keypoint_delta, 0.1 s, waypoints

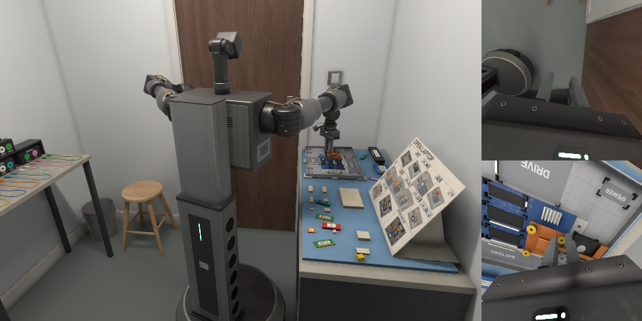R 463 647 1579, 1 100 0, -42 0 91, 15. L -317 629 1831, 1 100 0, 44 -1 90, 31. Base. Camera 1509, -2 40 92, 100 4 0

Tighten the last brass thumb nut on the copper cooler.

R499500500473500504529500494 L500500500501500500500499500 B500500501
